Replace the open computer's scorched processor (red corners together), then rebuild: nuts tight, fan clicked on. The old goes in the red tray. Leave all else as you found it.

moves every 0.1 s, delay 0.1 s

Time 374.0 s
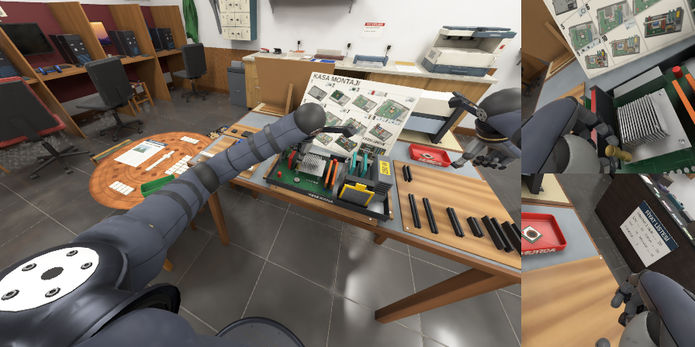C542 R654582345500600500599500515025t517519606i516575608m506544574r490540566l479539560e614540262 L535589366497600503483503402000t509464624i522442625m507455570r490459562l478459556e462580331

Lt496497499i502502500
Lt495500500i503499500
Lt495501500i505498500
Lt498502500i502496500
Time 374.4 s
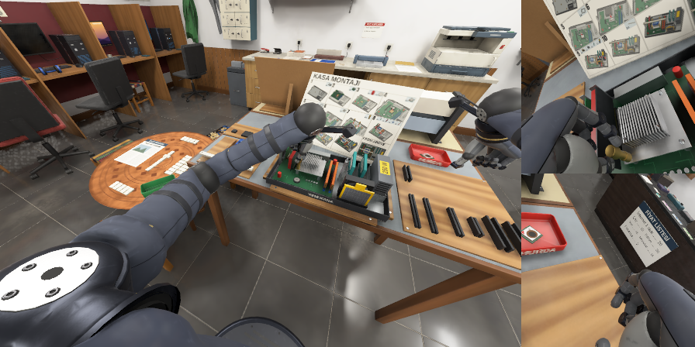C542 R654582345500600500599500515025t517519606i516575608m506544574r490540566l479539560e614540262 L535590366497600503483503402000t503463624i526444625m507455570r490459562l478459556e462580331

Lt504505500i497494500
Lt510507500i490493500
Lt512506500i488495500
Lt510501500i492499500
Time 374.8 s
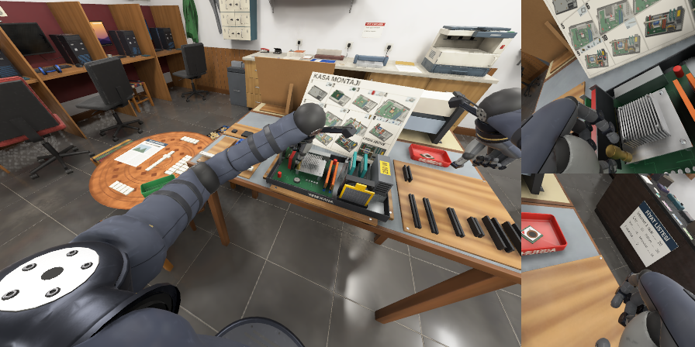C542 R654582345500600500599500515025t517519606i516575608m506544574r490540566l479539560e614540262 L535590366497600503483503402007t509468624i521437625m507455570r490459562l478459556e462580331

Lt505493498i497507498
Lt502486497i501514497
Lt501485496i502515496
Lt498487496
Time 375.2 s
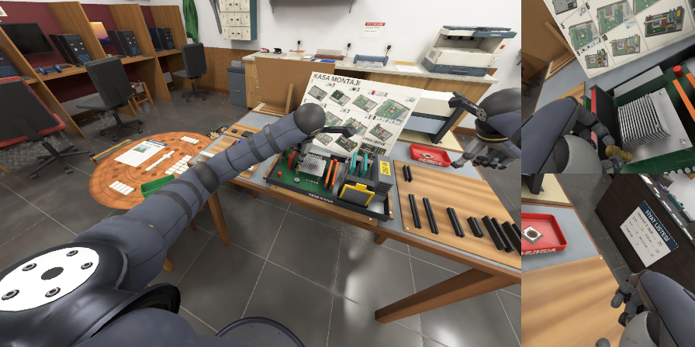C542 R654582345500600500599500515025t517519606i516575608m506544574r490540566l479539560e614540262 L535590366497600503483503402003t515466624i516440625m507455570r490459562l478459556e462580331

Lt498487496i503513496
Lt498486496
Lt498485496i503514496
Li503514495
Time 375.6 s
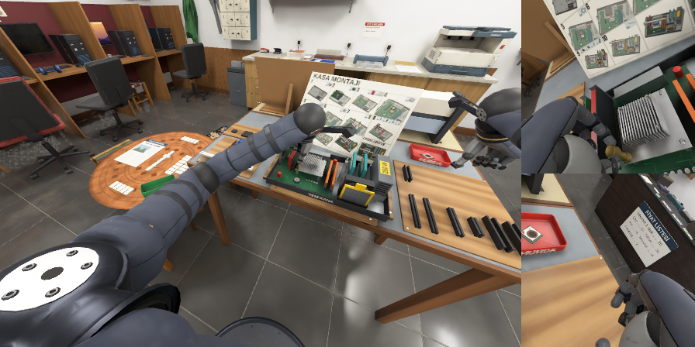C542 R654582345500600500599500515025t517519606i516575608m506544574r490540566l479539560e614540262 L535590366497600503483503402002t513465624i517440625m507455570r490459562l478459556e462580331

Lt500484496
Li502514495
Lt502484497i501514496
Lt503484497
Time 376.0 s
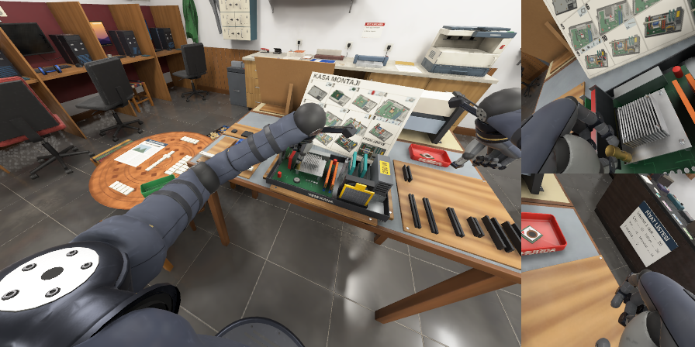C542 R654582345500600500599500515025t517519606i516575608m506544574r490540566l479539560e614540262 L535590366497600503483503402000t508464624i522443625m507455570r490459562l478459556e462580331

Lt496498500i504501500
Lt494500499i505498500
Lt496502499i504497500
Lt501504499i499494500
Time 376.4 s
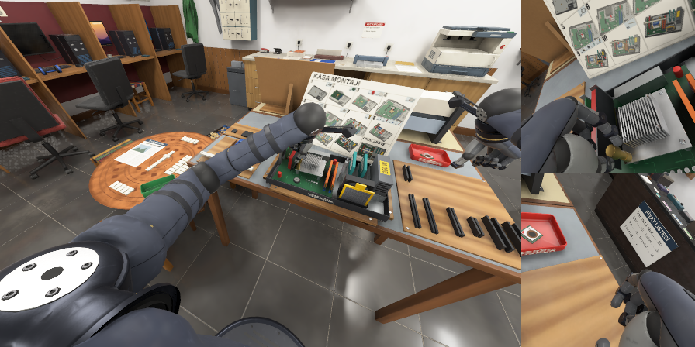C542 R654582345500600500599500515025t517519606i516575608m506544574r490540566l479539560e614540262 L535590366497600503483503402000t503463624i527443625m507455570r490459562l478459556e462580331

Lt508507500i493493500
Lt512506500i488493500
Lt511503500i490497500
Lt507497499i495504499
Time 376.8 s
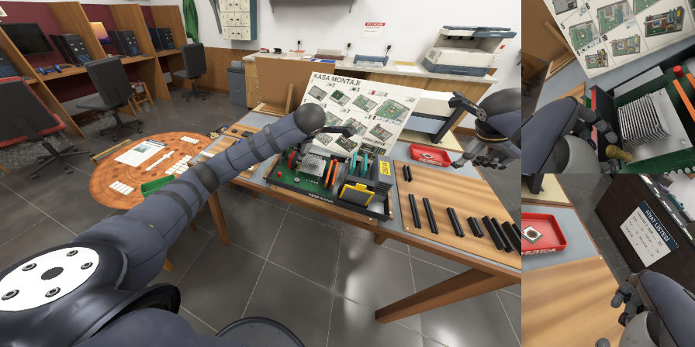C542 R654582345500600500599500515025t517519606i516575608m506544574r490540566l479539560e614540262 L535590366497600503483503402008t512469624i519436625m507455570r490459562l478459556e462580331

Lt503489498i500512498
Lt501485496i501516496
Lt498486496i502514496
hold
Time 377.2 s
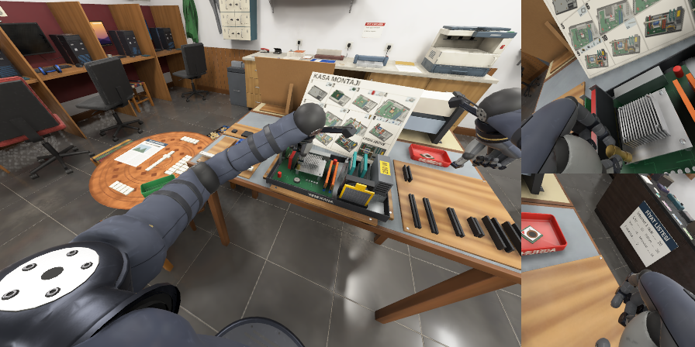C542 R654582345500600500599500515025t517519606i516575608m506544574r490540566l479539560e614540262 L535590366497600503483503402003t516466624i516440625m507455570r490459562l478459556e462580331

Lt498486496
Lt498486496i503513495
Lt498485496i503514495
Lt499484496i504514495
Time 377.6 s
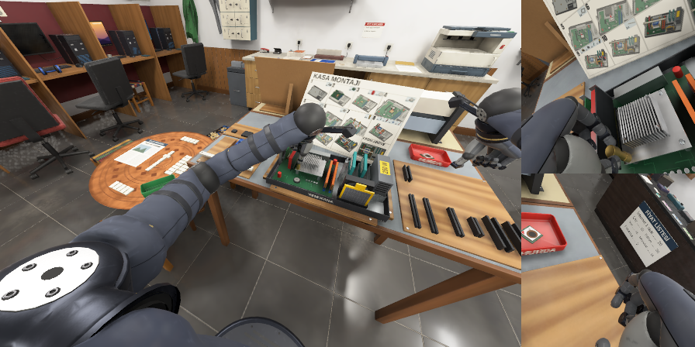C542 R654582345500600500599500515025t517519606i516575608m506544574r490540566l479539560e614540262 L535590366497600503483503402002t513465624i518441625m507455570r490459562l478459556e462580331

Li503514496
Lt501484497
Lt502484497i499514496
Lt496497500i502501500
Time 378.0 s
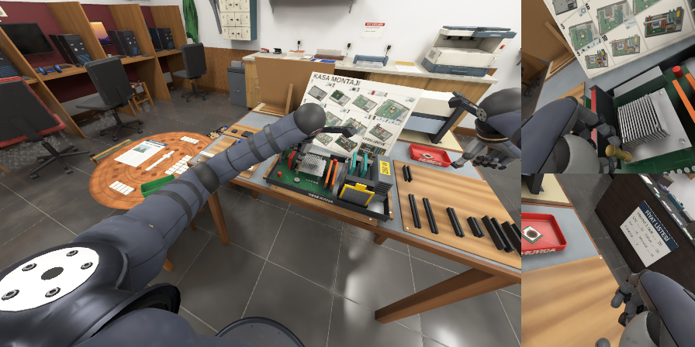C542 R654582345500600500599500515025t517519606i516575608m506544574r490540566l479539560e614540262 L535589366497600503483503402000t507463624i524444625m507455570r490459562l478459556e462580331

Lt495500500i504498500
Lt496501500i505497500
Lt499503500i501495500
Lt505506500i495494500
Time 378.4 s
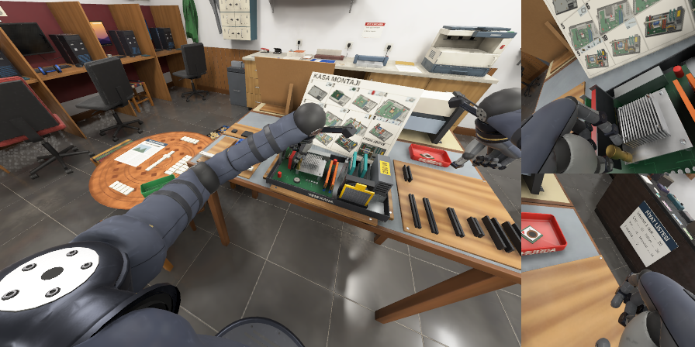C542 R654582345500600500599500515025t517519606i516575608m506544574r490540566l479539560e614540262 L535590366497600503483503402000t502463625i528442625m507455570r490459562l478459556e462580331

Lt511507500i490493500
Lt513505499i489495500
Lt509500499i493501500
Lt504492498i497509498
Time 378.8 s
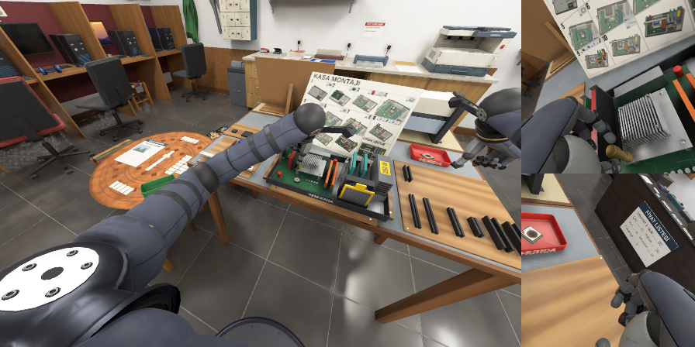C542 R654582345500600500599500515025t517519606i516575608m506544574r490540566l479539560e614540262 L535590366497600503483503402009t514469624i517435625m507455570r490459562l478459556e462580331

Lt501486497i501515497
Lt498486496i502515496
Lt498487496
Lt498487496i503513495
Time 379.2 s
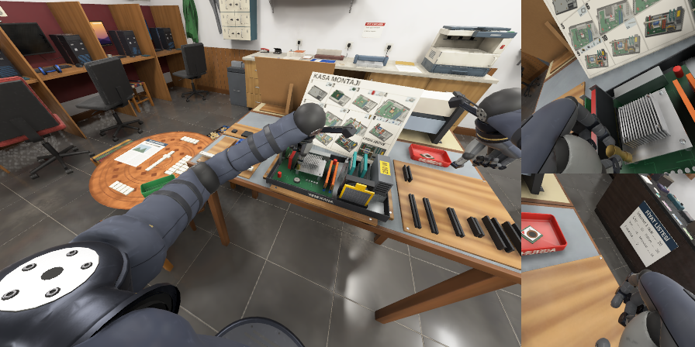C542 R654582345500600500599500515025t517519606i516575608m506544574r490540566l479539560e614540262 L535590366497600503483503402003t515466624i516440625m507455570r490459562l478459556e462580331

Lt498486496i503514495
Lt499485496i504514495
Lt499484496
Lt500484496i503514495
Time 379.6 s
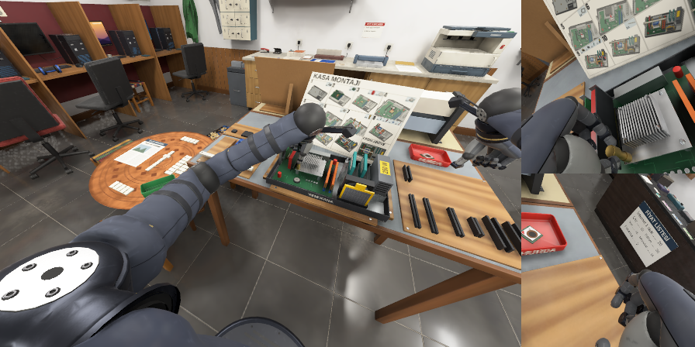C542 R654582345500600500599500515025t517519606i516575608m506544574r490540566l479539560e614540262 L535590366497600503483503402002t512465624i519441625m507455570r490459562l478459556e462580331

Lt501484496i502514495
Lt502484497i501514496
Lt496497500i502502500
Lt496499500i503499500
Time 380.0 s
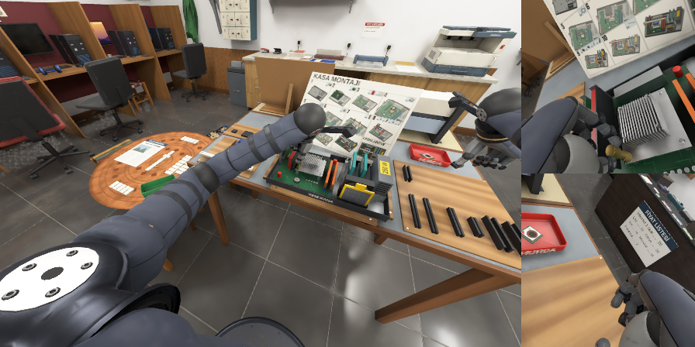C542 R654582345500600500599500515025t517519606i516575608m506544574r490540566l479539560e614540262 L535590366497600503483503402000t507462624i524444625m507455570r490459562l478459556e462580331

Lt495501500i504498500
Lt498502500i503497500
Lt503505499i498494500
Lt509506500i491493500
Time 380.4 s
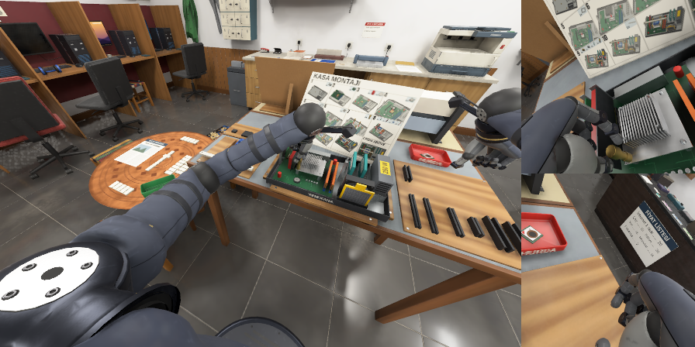C542 R654582345500600500599500515025t517519606i516575608m506544574r490540566l479539560e614540262 L535590366497600503483503402000t502464625i528442625m507455570r490459562l478459556e462580331

Lt512506500i488494500
Lt510502500i491499500
Lt506495499i496506499
Lt502488497i500513497
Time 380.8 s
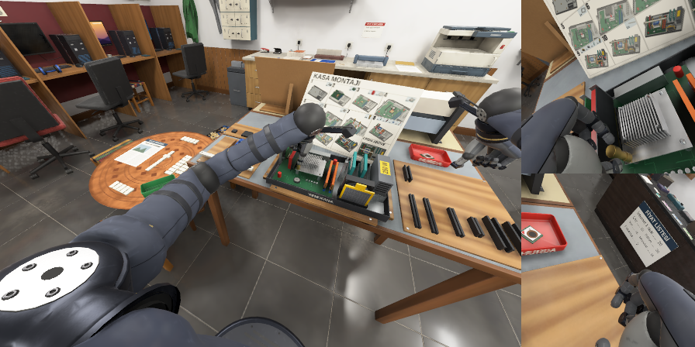C542 R654582345500600500599500515025t517519606i516575608m506544574r490540566l479539560e614540262 L535590366497600503483503402008t515469624i516436625m507455570r490459562l478459556e462580331

Lt501485496i502515496
Lt498487496i502514496
Lt498487496
Lt498486496i503513496
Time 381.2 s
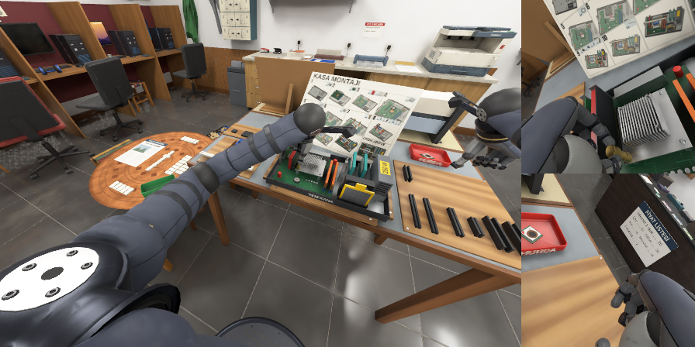C542 R654582345500600500599500515025t517519606i516575608m506544574r490540566l479539560e614540262 L535590366497600503483503402003t515466624i516440625m507455570r490459562l478459556e462580331

Li504514495
Lt498485496
Lt499484496i503514495
Lt500484496i502514495
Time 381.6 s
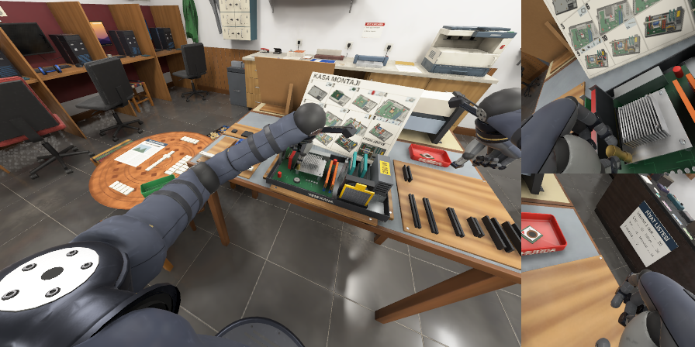C542 R654582345500600500599500515025t517519606i516575608m506544574r490540566l479539560e614540262 L535590366497600503483503402002t511465624i519441625m507455570r490459562l478459556e462580331

Lt501483497i501514496
Li500514496
Lt496498499i503501500
Lt494500499i505498500
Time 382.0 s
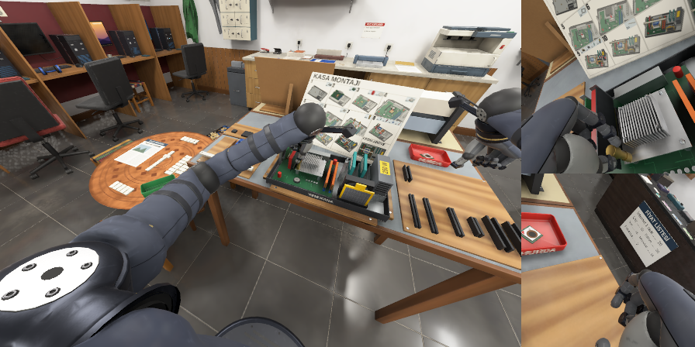C542 R654582345500600500599500515025t517519606i516575608m506544574r490540566l479539560e614540262 L535589366497600503483503402000t507462625i524444625m507455570r490459562l478459556e462580331

Lt495501499
Lt500504500i500495500
Lt507506500i494494500
Lt512507500i489493500
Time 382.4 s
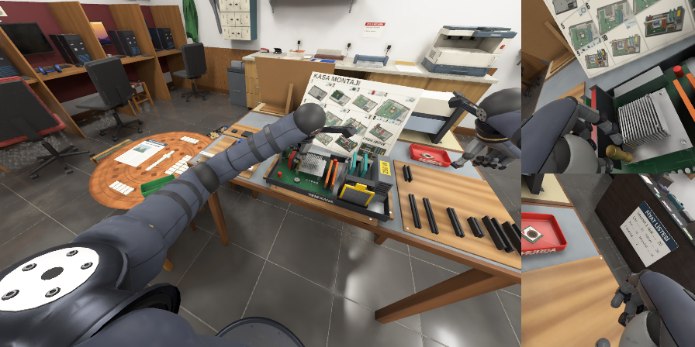C542 R654582345500600500599500515025t517519606i516575608m506544574r490540566l479539560e614540262 L535590366497600503483503402001t503465624i527441625m507455570r490459562l478459556e462580331

Lt511505500i489495500
Lt507498499i493502499
Lt503490498i498510498
Lt502485496i502516496
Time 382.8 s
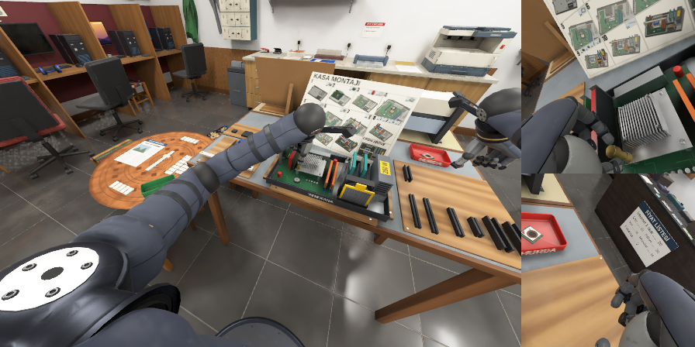C542 R654582345500600500599500515025t517519606i516575608m506544574r490540566l479539560e614540262 L535590366497600503483503402007t515468624i515437625m507455570r490459562l478459556e462580331

Lt498486496i502514496
hold
Lt498487496i503513496
Lt498486496
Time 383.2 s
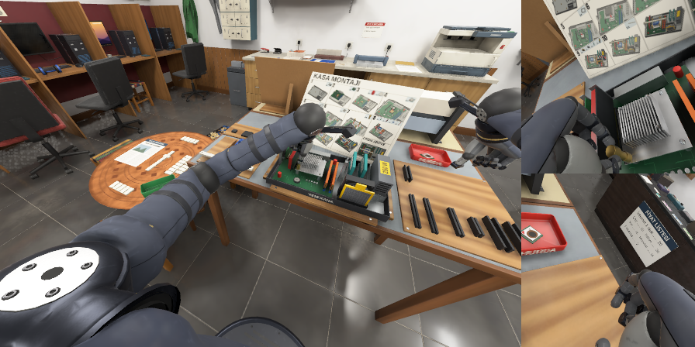C542 R654582345500600500599500515025t517519606i516575608m506544574r490540566l479539560e614540262 L535590366497600503483503402003t514466624i516440625m507455570r490459562l478459556e462580331

Lt498485496i504514495
Lt498484496i503514495
Lt499484496i503515495
Li502515496
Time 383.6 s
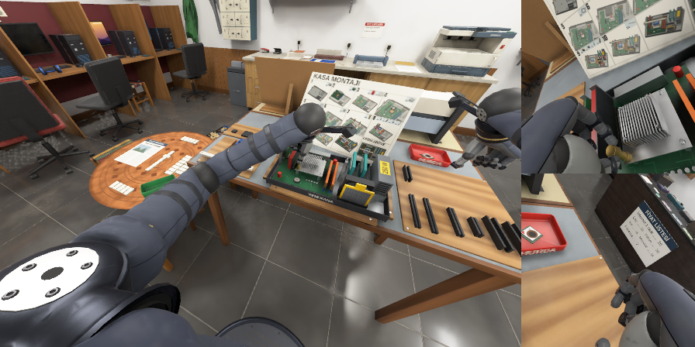C542 R654582345500600500599500515025t517519606i516575608m506544574r490540566l479539560e614540262 L535589366497600503483503402001t512465624i520441625m507455570r490459562l478459556e462580331

Lt500484497
Lt494496500i503502500
Lt492499499i504498500
Lt492500499i505496500
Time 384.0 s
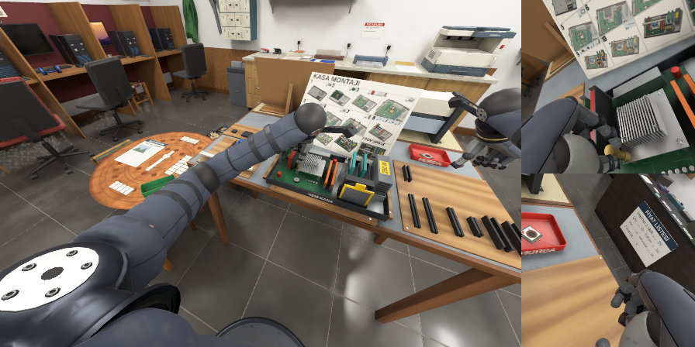C542 R654582346499600500599500515025t517519606i516575608m506544574r490540566l479539560e613540262 L535589366497600503483503402000t508463625i525446625m507455570r490459562l478459556e462580331

Lt497502499i502495500
Lt504505500i496493500
Lt510507500i490493500
Lt512506500i488495500
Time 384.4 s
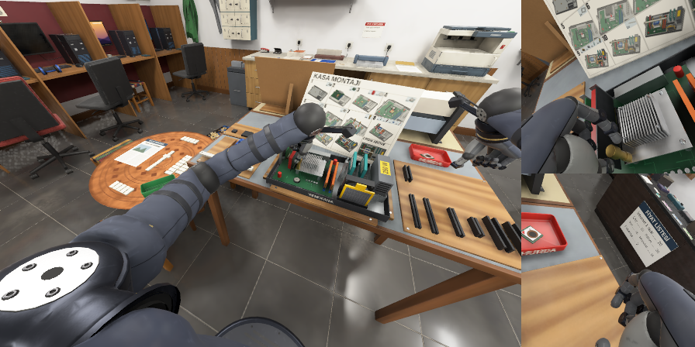C542 R654582345500600500599500515025t517519606i516575608m506544574r490540566l479539560e614540262 L535590366497600503483503402003t505466624i525439625m507455570r490459562l478459556e462580331

Lt509501499i492500500
Lt505493498i497507499
Lt502486497i501513497
Lt501485496i502515496
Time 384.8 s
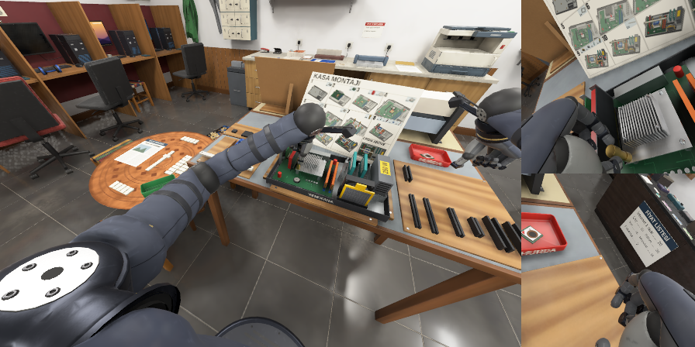C542 R654582345500600500599500515025t517519606i516575608m506544574r490540566l479539560e614540262 L535590366497600503483503402004t515466623i516439625m507455570r490459562l478459556e462580331

Lt498487497
Li502514496
Lt498487496i503514495
Lt498486496i504514495
Lt498485496
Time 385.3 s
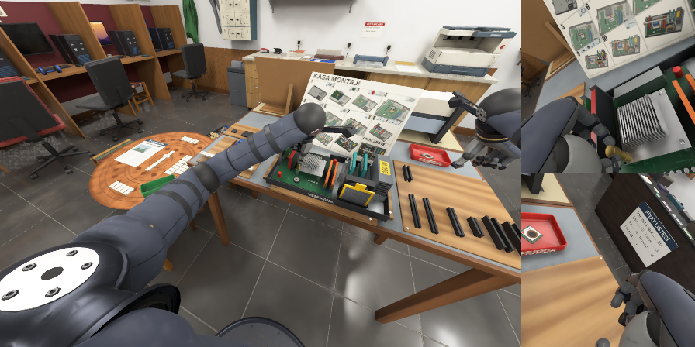C542 R654582345500600500599500515025t517519606i516575608m506544574r490540566l479539560e614540262 L535589366497600503483503402002t514465624i516440625m507455570r490459562l478459556e462580331

Li503515495
Lt498484496
Li501515495
hold
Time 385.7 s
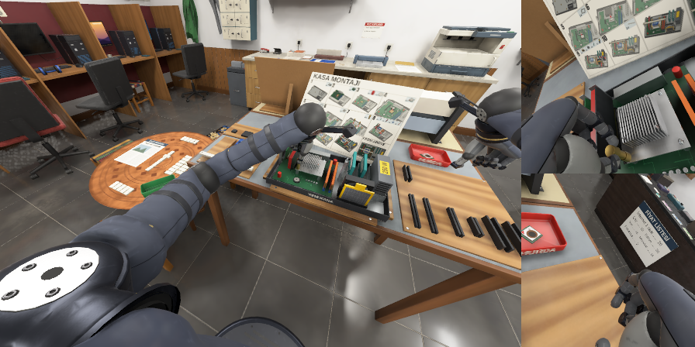C542 R654582345499600500599500515025t517519606i516575608m506544574r490540566l479539560e613540262 L535589366497600503483503402000t512464625i522442625m507455570r490459562l478459556e462580331

Lt499491498i501507498
Lt494497499i503499500
Lt490500499i505495501
Lt491501499i503494501
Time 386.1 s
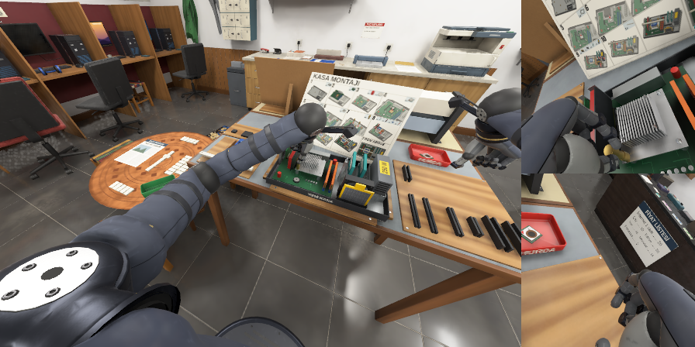C542 R654582346499600500599500515025t517519606i516575608m506544574r490540566l479539560e613540262 L535589366497600503482503402000t510463625i524447624m507455570r490459562l478459556e462580331

Lt499504499i499492501
Lt507507500i493493500
Lt511506500i490494500
Lt499499500i500501500
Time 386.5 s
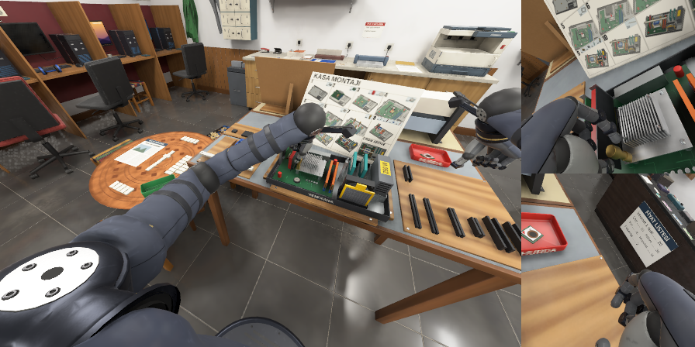C542 R654582345500600500599500515025t517519606i516575608m506544574r490540566l479539560e614540262 L535590366497600503483503402004t505466624i525438625m507455570r490459562l478459556e462580331

Lt502500501i498500501m500501502r500500501l500500501
Lt505502500i497499500m500501504r500501503l500501503
Li494498500
L500495500t505506500i497496500r500500502
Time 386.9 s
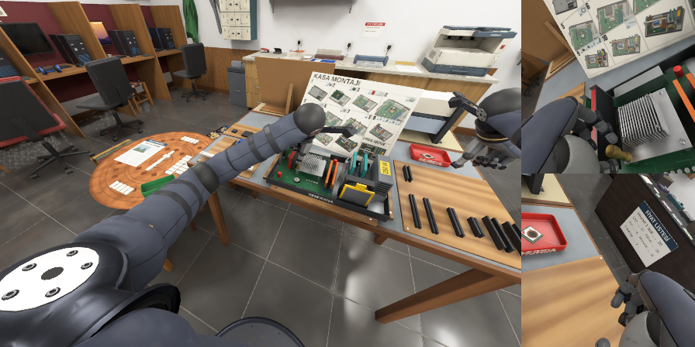C542 R654582345500600500599500515025t517519606i516575608m506544574r490540566l479539560e614540262 L535590366497600503483503402007t510468625i520437626m507456572r490459564l478460557e462580331

L500486500t501504500i497497500r500500501
L496477503500501500500i498498500
L487472509500503500500i499499500
L475475518500504499500
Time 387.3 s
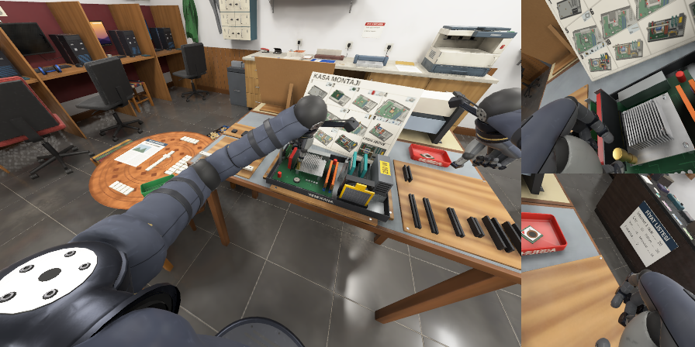C542 R654582345500600500599500515025t517519606i516575608m506544574r490540566l479539560e614540262 L535584367497600503482503402013t515473624i515433625m507456574r490460566l478460559e462578332

L464484526499506499500e467490505
L458494530499507499500
L456501531499507499500
L457507531499508500500
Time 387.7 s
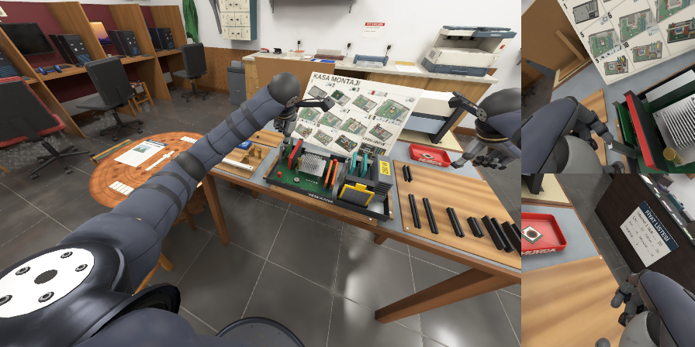C542 R654582345500600500599500515025t517519606i516575608m506544574r490540566l479539560e614540262 L521577377498600503474502403014t515473624i515433625m507456574r490460566l478460559e450574334

L458511531499508500500
L459516529500507499500
L461523527500506499500
L468527523499505499500
